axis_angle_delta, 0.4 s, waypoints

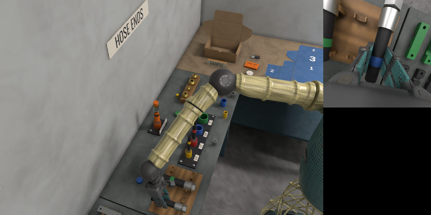R 765 209 73, -23 5 -97, 11 99 3, 28. Base. Camera 555 838 1388, 20 -66 -72, -97 -25 -4

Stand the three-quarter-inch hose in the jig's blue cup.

position: -1.1 -7.5 10.8; rotation: 0.37 -0.67 0.64 25.2; gripper: 0.0
base: 0.0 0.0 0.0
